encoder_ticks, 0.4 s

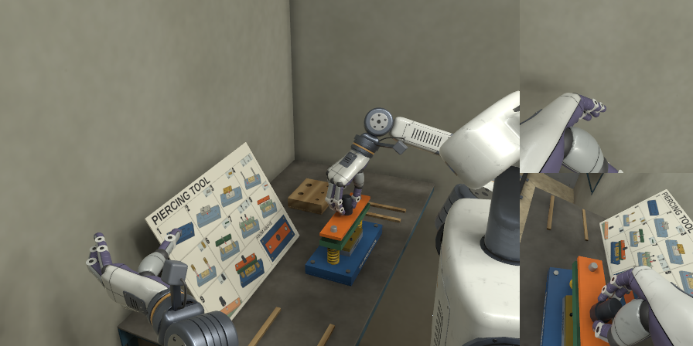R joints 111 117 -95 113 113 -80 -45, 316 -494 960, 0 0 -100, 73 68 0, 23, tips 15 28 124, 24 67 125, 6 65 125, -10 43 56, -22 42 51. L joints 46 26 -24 120 36 -49 113, 587 46 1196, 28 -95 13, -96 -28 2, 96, tips 15 12 123, 21 -106 124, 4 -106 125, -13 -107 122, -28 -104 102. Torso joints 615. Base. Camera 218 643 1632, 24 -86 -45, -97 -24 -6
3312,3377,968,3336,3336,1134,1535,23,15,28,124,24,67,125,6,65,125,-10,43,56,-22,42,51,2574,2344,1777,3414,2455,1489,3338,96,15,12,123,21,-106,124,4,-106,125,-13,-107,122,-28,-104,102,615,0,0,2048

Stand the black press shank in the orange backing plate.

3255,3458,1022,3499,3092,1263,2037,8,17,54,115,22,52,121,6,52,120,-10,44,55,-21,42,51,2573,2344,1777,3414,2454,1490,3338,96,15,12,123,21,-106,124,4,-106,125,-13,-107,122,-28,-104,102,616,0,0,2048
